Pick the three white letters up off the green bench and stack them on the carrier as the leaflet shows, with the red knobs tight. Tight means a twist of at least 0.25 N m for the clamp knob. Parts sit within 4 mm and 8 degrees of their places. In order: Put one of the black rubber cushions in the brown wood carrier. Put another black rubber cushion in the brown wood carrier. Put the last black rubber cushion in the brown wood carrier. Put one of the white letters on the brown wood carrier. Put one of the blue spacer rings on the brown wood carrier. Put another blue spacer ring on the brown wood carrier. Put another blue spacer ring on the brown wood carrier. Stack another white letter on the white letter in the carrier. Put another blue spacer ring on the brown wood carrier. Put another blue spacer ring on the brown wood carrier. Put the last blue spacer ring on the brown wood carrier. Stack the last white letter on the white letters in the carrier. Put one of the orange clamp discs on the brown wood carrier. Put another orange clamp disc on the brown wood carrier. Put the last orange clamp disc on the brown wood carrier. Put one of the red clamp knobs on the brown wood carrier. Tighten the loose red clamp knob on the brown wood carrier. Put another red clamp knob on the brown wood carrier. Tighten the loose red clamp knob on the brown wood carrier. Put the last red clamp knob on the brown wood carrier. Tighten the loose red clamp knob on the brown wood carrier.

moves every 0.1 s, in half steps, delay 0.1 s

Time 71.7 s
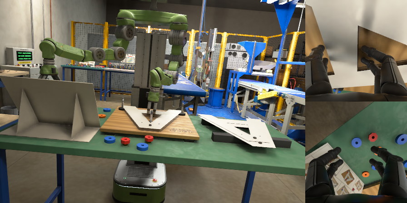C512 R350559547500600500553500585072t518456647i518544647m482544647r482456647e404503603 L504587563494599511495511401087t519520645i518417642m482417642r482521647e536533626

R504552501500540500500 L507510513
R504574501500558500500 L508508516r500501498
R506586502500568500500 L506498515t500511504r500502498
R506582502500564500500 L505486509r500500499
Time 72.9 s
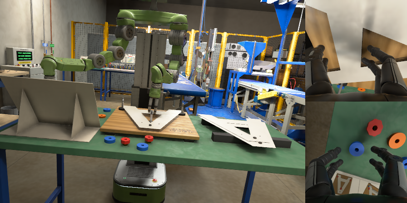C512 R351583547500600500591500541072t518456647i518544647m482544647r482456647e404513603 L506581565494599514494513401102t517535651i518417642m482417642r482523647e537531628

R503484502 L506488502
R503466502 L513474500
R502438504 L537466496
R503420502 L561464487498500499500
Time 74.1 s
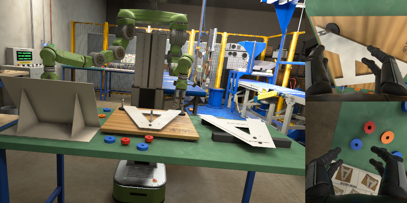C512 R351572547500600500592499540072t518456647i518544647m482544647r482456647e404511603 L547564557495599509495509401102t517535651i518417642m482417642r482523647e544519627

R504566501 L609488508497500498500
R503540502 L608490512497500498500
R503516502 L607492516495500496500
L607492519
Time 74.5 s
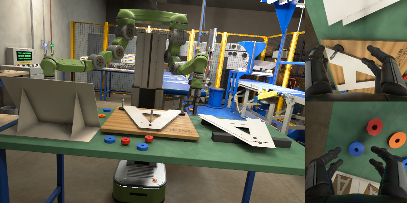C512 R352584547501600501592499540072t518456647i518544647m482544647r482456647e404515603 L570561559496600507496506400102t517535651i518417642m482417642r482523647e548516626

L608492522498498496500
L608490522498498496500
Re500502497 L607492524495500496500e530480491
L607492524495500496500
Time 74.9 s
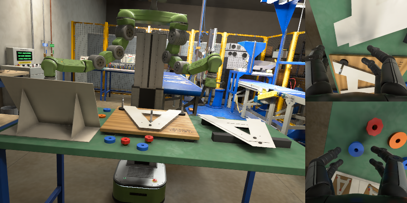C512 R352584547500600500592500540072t518456647i518544647m482544647r482456647e404515603 L593559563497600505496505400102t517535651i518417642m482417642r482523647e554514625

L607492524
L607490524497498498500
L605490522495498496500
L604492524
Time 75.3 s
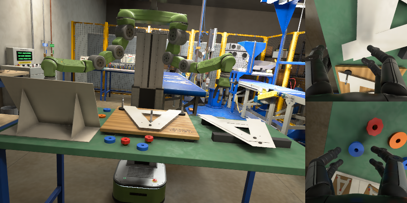C512 R352584547500600500592500540072t518456647i518544647m482544647r482456647e404516603 L615558569498600502497502400102t517535651i518417642m482417642r482523647e563510622

L595496522498500496500
L582498519497500498500
L554508512497500498500
L531514507
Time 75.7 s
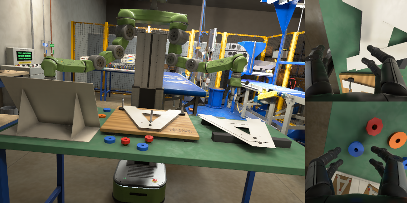C512 R352584547500600500592500540072t518456647i518544647m482544647r482456647e404516603 L634557573499600500497500400102t517535651i518417642m482417642r482523647e574507619

L510510503
L502502501
hold
hold
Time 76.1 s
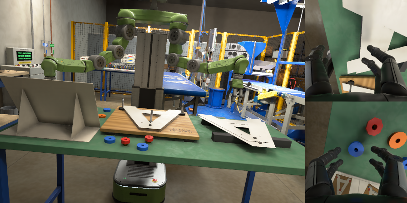C512 R352584547500600500592500540072t518456647i518544647m482544647r482456647e404516603 L637559573499600500497500400102t517535651i518417642m482417642r482523647e576508619

hold
hold
L500500503
L498502503
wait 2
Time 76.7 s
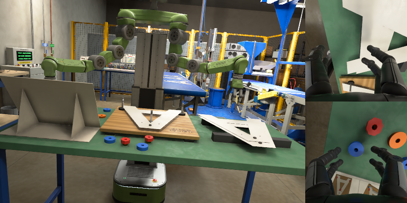C512 R352584547500600500592500540072t518456647i518544647m482544647r482456647e404516603 L637559573500600500497500400102t517535651i518417642m482417642r482523647e576508619

L502498501
hold
R500504503t500505500i500494500m500494500r500506500e500514500 Le501508498
R500514503t500511500i500489500m500489500r500511500
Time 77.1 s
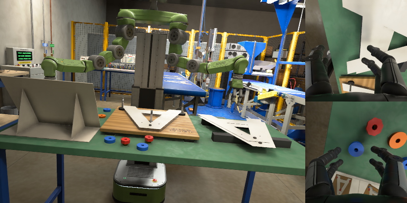C512 R352584547500600500592500540072t518456647i518544647m482544647r482456647e404516603 L637559573500600500497500400102t517535651i518417642m482417642r482523647e576508619

R500528503t500512500i500488500m500488500r500512500
R497542500t500512500i500488500m500488500r500512500
R500548503t500512500i500488500m500488500r500512500
R500534503t500504499i500495499m500495499r500505499
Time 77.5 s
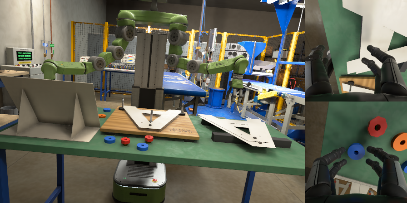C512 R352592547500600500592499540045t518470647i518531647m482531647r482469647e403518602 L637559573500600500497500400102t517535651i518417642m482417642r482523647e576509619

R502518501t500508497i500488497m500488497r500511497
R500508503t500501500i500499500m500499500r500503500
Rt500505499i500494499m500494499r500506499
Rt500510498i500487497m500486497r500513497
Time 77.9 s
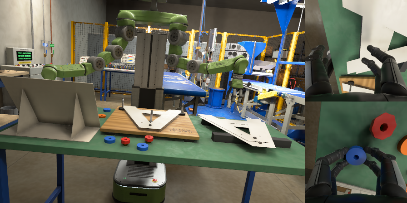C512 R352596547500600500592500540035t518475646i518526646m482526646r482474646e403518602 L637559573500600500497500400102t517535651i518417642m482417642r482523647e576509619

Rt500515495i500480493m500479493r500520493
Ri500481494
Rr500519494
Rt500513496
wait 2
R500488503
R502472501
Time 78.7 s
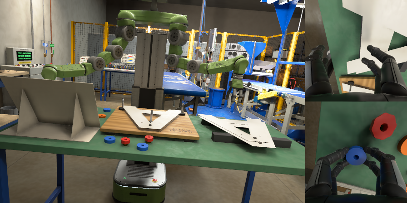C512 R352595547500600500592500540032t519476646i518524646m482524646r482476646e403518602 L637559573500600500497500400102t517535651i518417642m482417642r482523647e576509619

R506450502
R517440504
R545450505
R573464505
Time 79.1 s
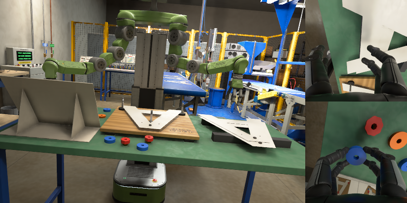C512 R354585547500600500592501540032t519476646i518524646m482524646r482476646e406519604 L637559573500600500497500400102t517535651i518417642m482417642r482523647e576509619

R595474506
R607476506
R612476507
R610476506
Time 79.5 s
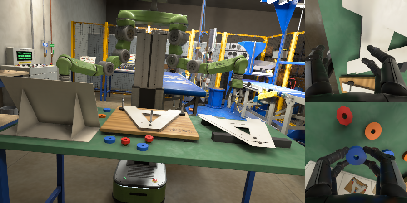C512 R375580548499600499592501540032t519476646i518524646m482524646r482476646e418525610 L637559573500600500497500400102t517535651i518417642m482417642r482523647e576509619

R609478508501500498500
R609480508
R610478506
R610478506
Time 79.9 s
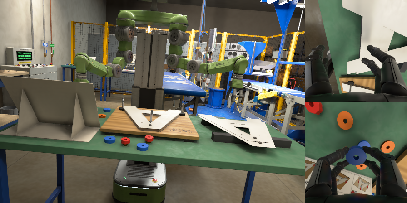C512 R399575550499600499592501540032t519476646i518524646m482524646r482476646e430529618 L637559573500600500497500400102t517535651i518417642m482417642r482523647e576509619

R609478508
R607478506
R607478506
R609478508
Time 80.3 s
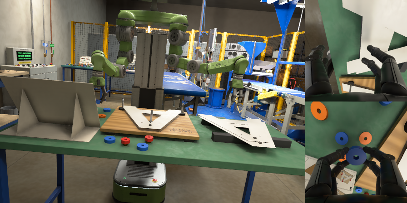C512 R422570551499600500592501540032t519476646i518524646m482524646r482476646e438529623 L637559573500600500497500400102t517535651i518417642m482417642r482523647e576509619

R609476508
R609476508
R610476506
R609478508
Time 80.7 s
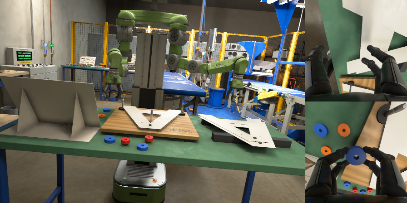C512 R446565553499600500592501540032t519476646i518524646m482524646r482476646e444528626 L637559573500600500497500400102t517535651i518417642m482417642r482523647e576509619

R609478508
R607476506
R602478507
R589482507
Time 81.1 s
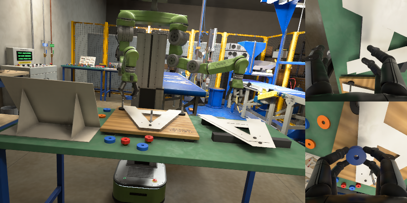C512 R469560554499600500592501540032t519476646i518524646m482524646r482476646e449526624 L637559573500600500497500400102t517535651i518417642m482417642r482523647e576509619

R565490506
R539498506
R517500504
hold
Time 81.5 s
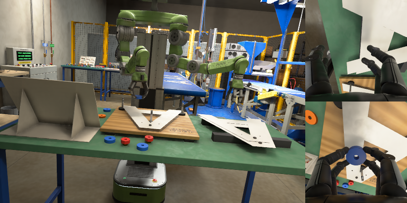C512 R482559555499600500592501540032t519476646i518524646m482524646r482476646e454524621 L637560573500600500497500400102t517535651i518417642m482417642r482523647e576509619

hold
hold
hold
hold
B503502500
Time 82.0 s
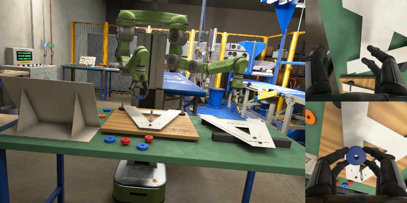C512 R482559555500600500592500540032t519476646i518524646m482524646r482476646e454524621 L637559573500600500497500400102t517535651i518417642m482417642r482523647e576509619

B512508500
B524516500
L502504494 B535523500
B542528499
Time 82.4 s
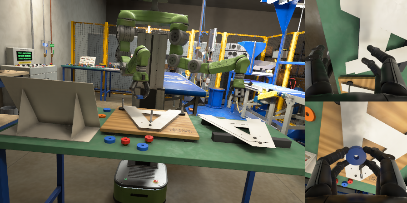C512 R484558552500600499592500540032t519476646i518524646m482524646r482476646e457524616 L639558570500600499497499400102t517535651i518417642m482417642r482523647e579509614

B546531499
B546531500
B542528500
B533523500
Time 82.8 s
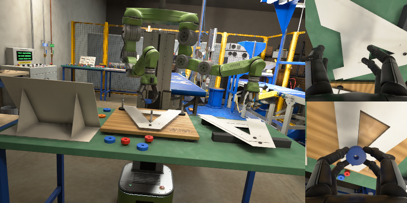C512 R498559530500600500592500540032t519476646i518524646m482524646r482476646e470524597 L653560548499600500497500400102t517535651i518417642m482417642r482523647e591509594

B522515500
B510506500
hold
hold
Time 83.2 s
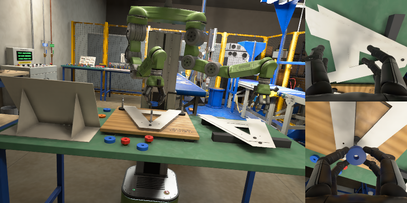C512 R505559519499600500592500540032t519476646i518524646m482524646r482476646e476524587 L660560537499600500497500400102t517535651i518417642m482417642r482523647e597509584

hold
hold
hold
hold
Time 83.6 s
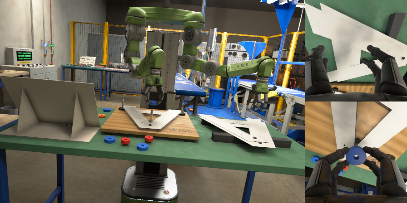C512 R504559521500600500592500540032t519476646i518524646m482524646r482476646e476524587 L658559539500600500497500400102t517535651i518417642m482417642r482523647e598509584

hold
hold
hold
R494506508
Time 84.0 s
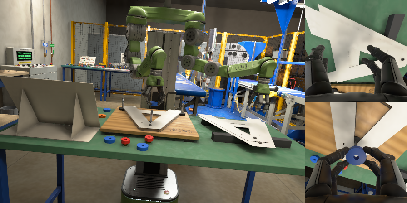C512 R504559520500600500592500540032t519476646i518524646m482524646r482476646e476524587 L659560538500600500497500400102t517535651i518417642m482417642r482523647e598509584

R495516506
R496522505
R498520503e498510506
R498512503e499504504
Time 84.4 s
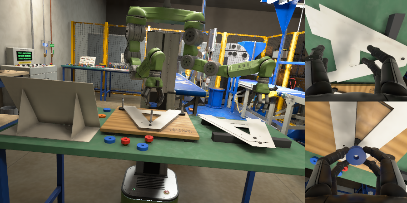C512 R504562521500600500592500540032t519476646i518524646m482524646r482476646e476527587 L659559538500600500497500400102t517535651i518417642m482417642r482523647e598509584

Re499502502
hold
Ri501481494m501481494r501519494
R499500502i501481494m501481494r501519494
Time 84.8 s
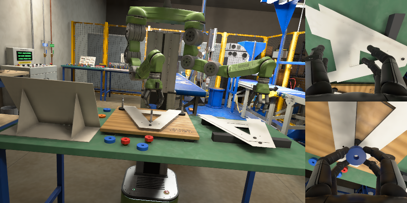C512 R503564521500600500592500540032t519476646i518524646m482524646r482476646e475527588 L659559538500600500497500400102t517535651i518417642m482417642r482523647e598509584

R500512500i501481494m501481494r501519494
R500526500i501481494m501481494r501519494e499508502
R500536500i501481494m501481494r501519494e498510506
R498542503i501481494m501481493r501519494
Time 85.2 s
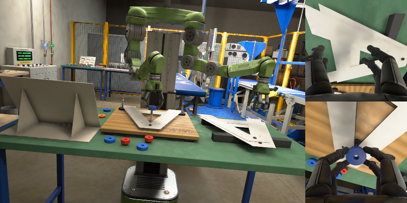C512 R504567521500600500592500540032t519476646i518524646m482524646r482476646e475528588 L659560538500600500497500400102t517535651i518417642m482417642r482523647e598509584

R498552503498500499500i501481494m501481493r501519494
R496558502i501481494m501481494r501519494
R499554502i501481494m501481494r501519494
R499542502i501481494m501481494r501519494
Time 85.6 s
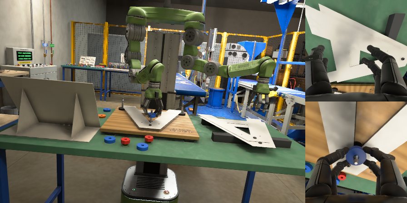C512 R504579521500600500592500540032t519476646i518524646m482524646r482476646e475534590 L659559538500600500497500400102t517535651i518417642m482417642r482523647e598509584

R499522502i501481494m501481494r501519494
R498506503i501481494m501481494r501519494
Ri501481494m501481494r501519494
Ri502481494m502481494r502519494
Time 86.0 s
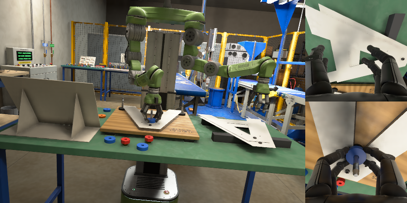C512 R504584521500600500592500540032t519476646i518524646m482524646r482476646e474535591 L659560538500600500497500400102t517535651i518417642m482417642r482523647e598509584

Ri502481494m502481494r502519494
Ri502481494m502481494r502519494
Rt499513496i502481494m502481494r502519494
R496498502i502481494m502481494r502519494
Ri502481494m502481494r502519494
Ri502482494m502481494r502519494
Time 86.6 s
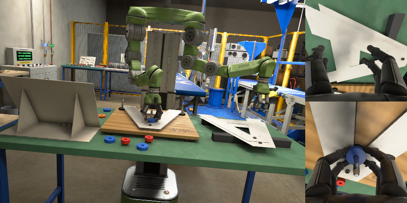C512 R504584521500600500592500540032t518476646i518524646m482524646r482476646e474535591 L659559538500600500497500400102t517535651i518417642m482417642r482523647e598509584

Ri502482494m502481493r502518494
Ri502482494m502481493r502518494
R499500502t500507498i501490497m501490497r501510497
Rt501500500i500499500m500500501r500501500
Rt500499500i500501500m500501500r500499500
Rt500498500i500501500m500501500r500499500
R498492503t499498500i500502500m500502500r500498500
R499480502t500498500i500502500m500502500r500498500
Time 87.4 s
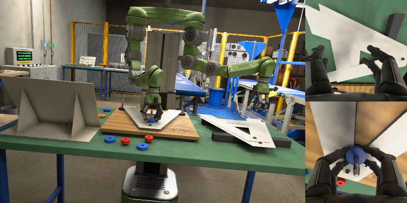C512 R504584521500600500592500540036t518474646i518526646m482526646r482474646e474535591 L659559538500600500497500400102t517535651i518417642m482417642r482523647e598509584

R497456500t500492500i500509500m500509500r500491500
R498428503t500486500i500514500m500514500r500486500
R496416499t500485500i500515500m500515500r500485500
R492424494500498500500
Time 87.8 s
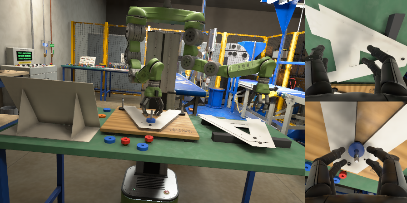C512 R504572521500600499592500540057t518463646i518536646m482536647r482464646e475532590 L659559538500600500497500400102t517535651i518417642m482417642r482523647e598509584

R476446478502496501500t500495500
R455472457503494500500
R439494439501494498500
R428508427500494500500
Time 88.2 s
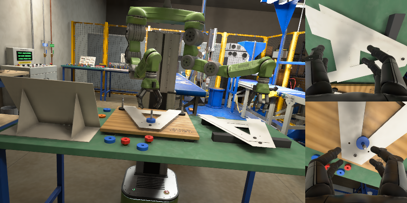C512 R497563514501600500590499543071t518456646i518543646m482544647r482457646e475525585 L659559538500600500497500400102t517535651i518417642m482417642r482523647e598509584

R422518422499492502500
R420522421497492500500
R423526423497492500500
R425530424497492500500
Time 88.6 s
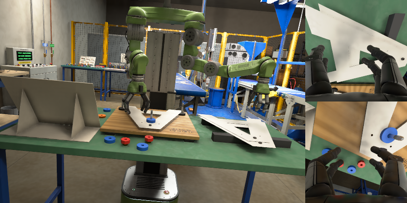C512 R481567496501600501588499548071t518456646i518543646m482544647r482456646e472524572 L659560538500600500497500400102t517535651i518417642m482417642r482523647e598509584

R425534424497492500500
R423538426497492500500e472462439 Le501502498
R427542431496494502500
R435546440494494501500 L499498502
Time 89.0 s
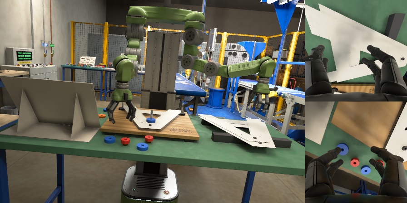C512 R465575480501600502585499553072t518456646i518543646m482544647r482456646e466518558 L659559538500600500497500400102t517535651i518417642m482417642r482523647e598510584

R451544456
R472534475
R489522491497498500500
R496510502
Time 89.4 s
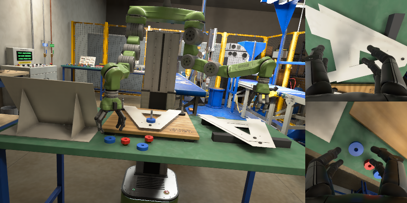C512 R457584471501600501583499555072t518456646i518543646m482544647r482456646e462512548 L659559538500600500497500400102t517535651i518417642m482417642r482523647e598510584

R498502503497500500500
hold
R499498502
R499504502t500506500i500494500m500494500r500506500
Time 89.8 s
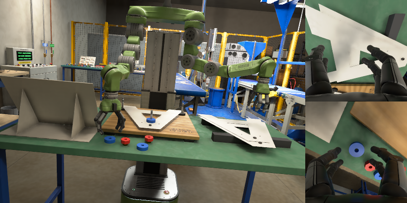C512 R456585471500600500583500556072t518456646i518543646m482544647r482456646e461512548 L659559538500600500497500400102t517535651i518417642m482417642r482523647e598510584

R502514501t500511500i500488500m500489500r500512500
R502528501t500512500i500488500m500488500r500512500
R502542504t500512500i500488500m500488500r500512500
R500544503t500511500i500489500m500488500r500511500
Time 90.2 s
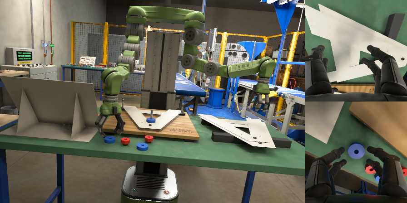C512 R457589471500600500583499556050t518467647i518533646m482534647r482467646e462512547 L659560538500600500497500400102t517535651i518417642m482417642r482523647e598510584

R499534504t500503499i500495499m500495499r500505499
R498518503t500501500i500499500m500499500r500501500
Rm500499500r500500501
Rt500507499i500492499m500491498r500508499
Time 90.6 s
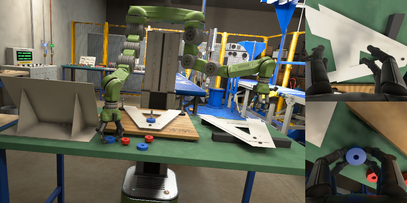C512 R457596471501600500583499556038t518473646i518527646m482527646r482473646e462512545 L659560538500600500497500400102t517535651i518417642m482417642r482523647e598510584

Rt500512497i500484496m500483496r500516496
Rt500515495i500480493m500479493r500520493
Ri500482494
Rt500513496m500481494
Rr500518494
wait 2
R499486502
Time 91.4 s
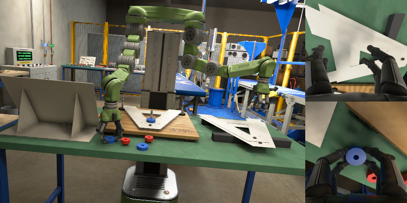C512 R457596471500600500583500556032t519476646i518524646m482524646r482476646e462512546 L659560538500600500497500400102t517535651i518417642m482417642r482523647e598510584

R500470503
R503450505
R513436513
R537436524
